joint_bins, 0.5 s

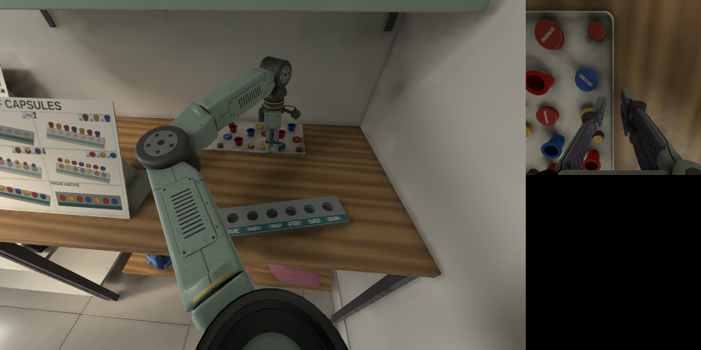R joints -44 102 81 78 80 101 53, 808 35 840, 0 0 -100, -100 -2 0, 24. Torso joints 515. Base. Head 6 45. Camera 237 9 1247, 71 8 -70, 11 -99 0

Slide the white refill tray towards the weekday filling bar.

127 125 131 131 130 124 127 50 128 128 128 128 128 128
